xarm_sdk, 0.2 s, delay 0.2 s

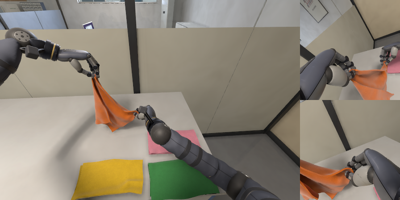R 574 71 1010, 41 75 -52, 90 -43 10, 0, tips 17 45 122, 22 59 126, 3 53 124, -12 51 121, -28 53 110. L 606 239 1204, 12 -31 -94, -51 80 -33, 0, tips 19 -46 122, 24 -58 126, 4 -53 124, -12 -50 122, -28 -52 110. Base. Head 0 38. Camera 137 1 1439, 79 0 -62, 0 -100 0
right.set_servo_cartesian([574.0, 71.4, 1009.5, 169.1, -58.1, 73.8])
right.set_gripper_position(0)
right.move_thumb(17.2, 44.9, 122.2)
right.move_index(21.8, 58.7, 126.1)
right.move_middle(3.1, 53.1, 124.3)
right.move_ring(-12.4, 50.6, 121.4)
right.move_little(-27.6, 52.6, 109.6)
left.set_servo_cartesian([605.7, 239.2, 1204.2, -160.6, -3.7, -148.9])
left.set_gripper_position(0)
left.move_thumb(18.8, -45.6, 121.7)
left.move_index(24.5, -58.0, 126.3)
left.move_middle(4.4, -53.1, 123.5)
left.move_ring(-12.5, -50.0, 121.5)
left.move_little(-27.6, -52.1, 109.6)
base.move(0.0, 0.0, 0.0)
head.move(0.1, 37.9)

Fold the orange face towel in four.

right.set_servo_cartesian([571.7, 69.6, 1032.9, 167.4, -49.2, 77.4])
right.move_thumb(18.8, 69.7, 109.1)
right.move_index(19.8, 38.7, 117.9)
right.move_middle(4.1, 46.2, 120.6)
right.move_ring(-12.4, 50.4, 121.3)
right.move_little(-27.5, 52.7, 109.5)
left.set_servo_cartesian([591.0, 266.8, 1198.7, -161.3, -6.2, -137.0])
left.move_thumb(19.4, -68.1, 109.4)
left.move_index(19.7, -37.8, 117.6)
left.move_middle(4.1, -48.7, 121.4)
left.move_ring(-12.5, -50.9, 121.5)
head.move(0.1, 38.1)
